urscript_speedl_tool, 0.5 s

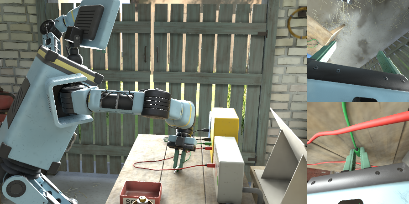R 107 572 1299, -19 85 -50, 93 0 -36, 13. L -288 156 1906, 0 100 0, -40 0 92, 110. Base. Camera 588, 0 23 97, 100 -1 0

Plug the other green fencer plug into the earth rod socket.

speedl(in_tool([-0.055, 0.007, -0.056, -0.08, 0.00, -0.12]), a=5) # right
rq_move(255) # right
speedl(in_tool([0.000, 0.000, 0.000, 0.00, 0.00, 0.00]), a=5) # left
rq_move(0) # left
set_base([0.000, 0.000, 0.000])
